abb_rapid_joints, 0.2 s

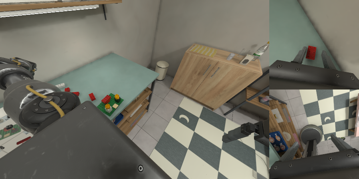R joints 126 30 -87 139 -78 36 -156, 347 -154 273, 0 0 -100, 0 -100 0, 110. L joints 79 102 -127 37 -55 -5 -1, -100 990 44, -53 43 -74, 62 78 1, 52. Torso joints 670. Base. Head 40 47. Camera 111 74 567, 52 43 -74, 64 -77 1
T_ROB_R: MoveAbsJ [125.6,30.2,-86.5,138.7,-78.2,35.6,-156.5], vmax, fine, tool0;
T_ROB_R: g_MoveTo 110.0;
T_ROB_L: MoveAbsJ [78.5,102.0,-126.6,37.1,-55.4,-5.1,-1.5], vmax, fine, tool0;
T_ROB_L: g_MoveTo 52.5;
Set_torso [670.0];
Set_base [0.0,0.0,0.0];
Set_head [40.0,47.0];

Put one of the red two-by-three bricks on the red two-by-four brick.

T_ROB_R: MoveAbsJ [126.5,30.3,-86.4,138.2,-78.3,36.6,-157.0], vmax, fine, tool0;
T_ROB_L: MoveAbsJ [63.9,99.9,-126.8,40.1,-49.1,4.1,8.8], vmax, fine, tool0;
Set_torso [663.4];
Set_base [-0.1,0.0,0.0];
